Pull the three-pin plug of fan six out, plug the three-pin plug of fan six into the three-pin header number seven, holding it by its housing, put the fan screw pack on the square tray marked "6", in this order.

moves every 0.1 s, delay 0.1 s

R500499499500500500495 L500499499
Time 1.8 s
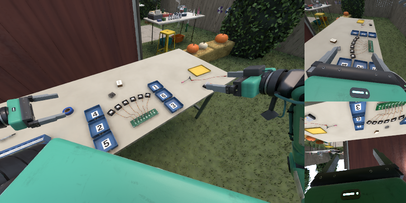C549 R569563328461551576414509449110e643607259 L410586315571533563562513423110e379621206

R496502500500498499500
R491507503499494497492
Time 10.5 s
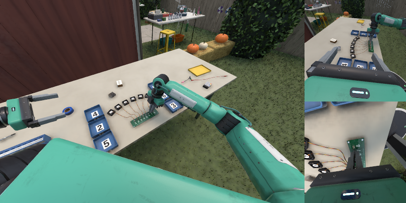C549 R503637345476596484556500417004e592604302 L410585315571533563562513423110e379621205

R500503499500500500515
hold
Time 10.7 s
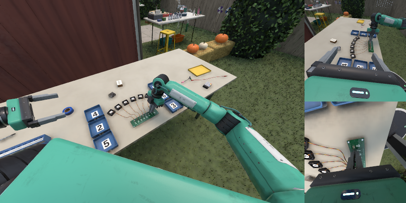C549 R503637345476596484556500417008e592604302 L410585315571533563562513423110e379621205

hold
hold
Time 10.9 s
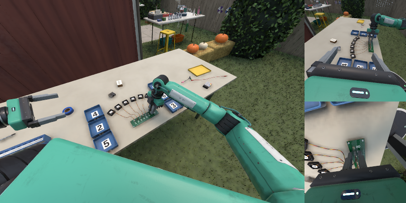C549 R503638344476596483556500417019e592604302 L410585315571533563562513423110e379621205

R502498500 L501499500500499500497
R509494504 L504502509498497500500
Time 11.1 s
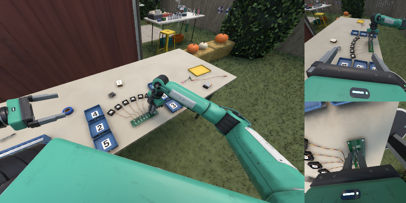C549 R503638345476596483556500417019e592604302 L410585315571533563562513423110e379621205

R517489510 L507505521495493501496
R521481513 L510508533492489502500
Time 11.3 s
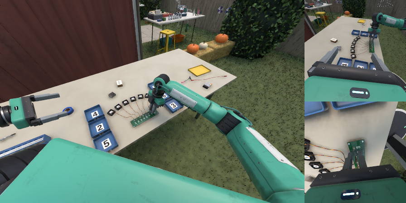C549 R505637346476596484556500417019e593604302 L411586318569534564564512424103e378620206

R522473512 L512510540490486502495
R527465508 L514511544489485501500
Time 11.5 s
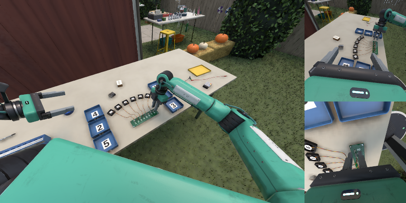C549 R510633349476596483556500417019e595601302 L413588325563540567570508429098e373617209

R536463503 L514511545489485501496
R544465497e536475495 L514511545490484502500
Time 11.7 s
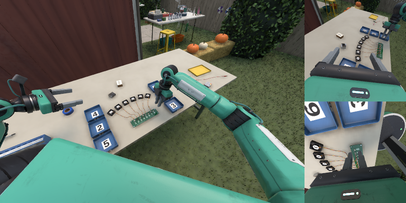C549 R516625350476596484556500417019e598597303 L416591335556545570577502437094e366611215

R548469493e542472491 L514510545490484502495
R550471491e544468488 L514510544489484502500
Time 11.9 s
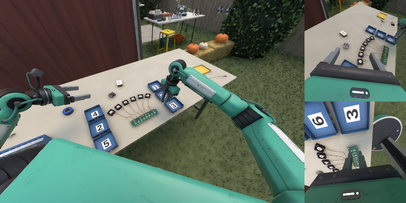C549 R525618349476596484556500417019e605593302 L419594344547551572584499445089e359604225

R550471491e541472485 L513510544489484502496
R550471491e539471483 L513510544490484502500
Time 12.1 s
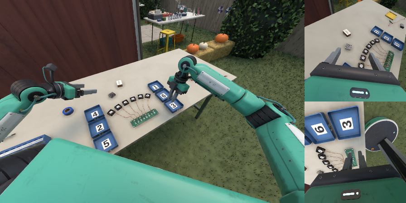C549 R535612348476596484556500417019e615587299 L421596353539558571589496455085e353596237

R549472491e537471481 L513510544490484502495
R548472491e532474481 L513510544490484501500
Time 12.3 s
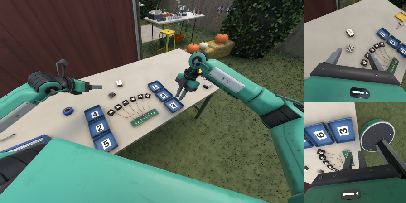C549 R545606346476596484556500417019e623581295 L424599363531564571594494465080e349587251

R545473491e527479481 L514509544489484501496
R536479493e521483484 L514509544489485502500
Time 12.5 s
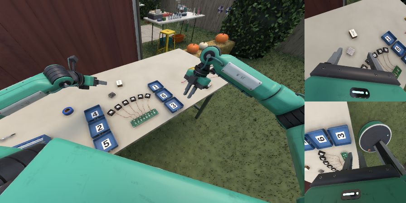C549 R555601344475596484556501417019e631575291 L427601372523569568597492476076e348573266

R525485495 L514509543490485502495
R513492497 L514510542490485501500e540436567
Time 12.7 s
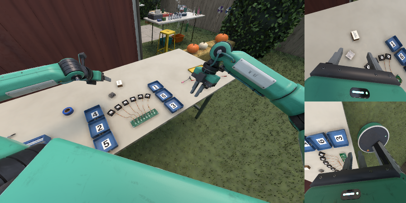C549 R562597343475596484556501417019e635571287 L430604381514575564599492487071e351556281

L514509542489485501496e545450563
L514510540489485501500e550458558
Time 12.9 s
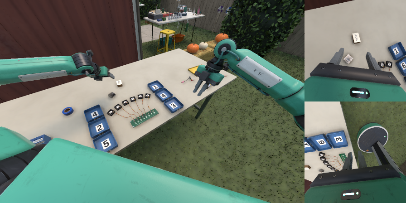C549 R563595343475596484556500417019e637570285 L432606390507580559600492499067e358542294

L513511537490485501497e553464552
L511514533490486502500e554472546
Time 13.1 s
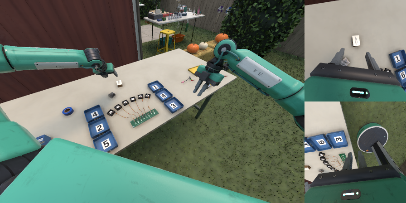C549 R564596342476596484556500417019e637570285 L435609398500585553599493510064e368534306

L509518531491487501500e554480542
L504527527492488501500e547495537
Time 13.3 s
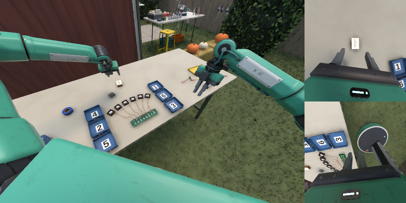C549 R563595342476596484556500417019e637570285 L437613405494589546598496520064e379527315

L500533523493490501500
L497532515495493501500
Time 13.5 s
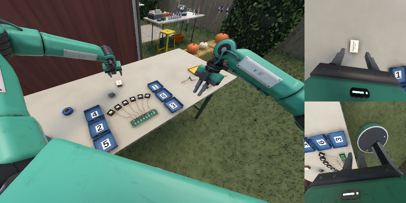C549 R563596342476596484556500417019e637570285 L437619411490591540596498529064e389525323

L497523509497495500500
R501499498 L498510502
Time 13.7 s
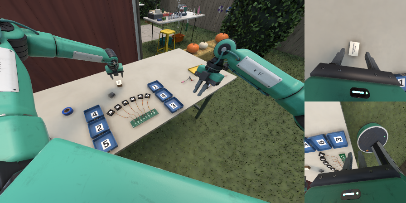C549 R563596342476596484556500417019e637570285 L437626414488592536594500533064e394528327

hold
L500498498
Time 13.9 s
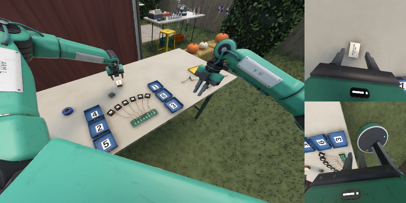C549 R564596342476596484556500417019e637570285 L436628415487593535594500535064e396530329

L500499499
L500502499
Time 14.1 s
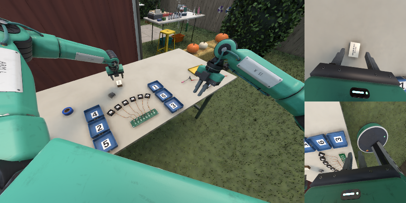C549 R564595342476596484556500417019e637570285 L436627415487593535594499535064e396530329

L500511498
L499520498
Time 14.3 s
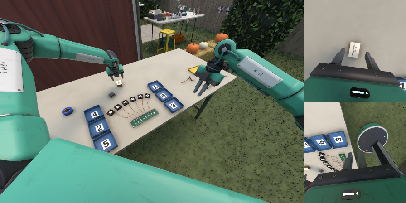C549 R564596342476596484556500417019e637570285 L436628415487593535594499535064e396530329

L499523500e511510510
R500499499 L499522502e518503511
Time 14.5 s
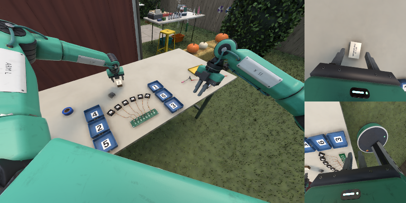C549 R564596342476596484556500417019e637570285 L436634415487593535594500535064e397532330

L499518504e525497512
L499515504e526495511
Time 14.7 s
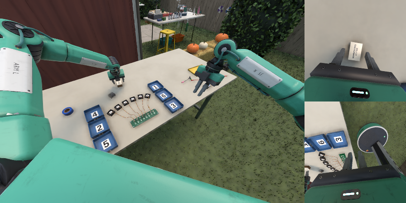C549 R564596342476596484556500417019e637570285 L436638415487593535594500535064e400532332

L499507503e518498508
Le508501504
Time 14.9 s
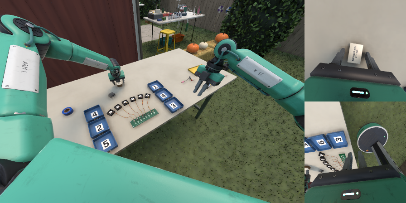C549 R563596342476596484556500417019e637570285 L435641416487593535594500535064e404531334

hold
L500499498500500501460
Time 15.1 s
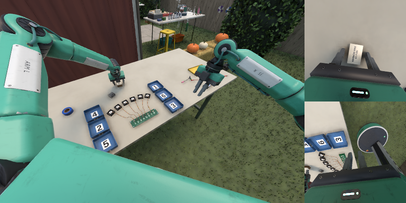C549 R563596342476596484556500417019e637570285 L435641417487593535594500535064e406530335

L500499499500500501460
L501499499500500500460
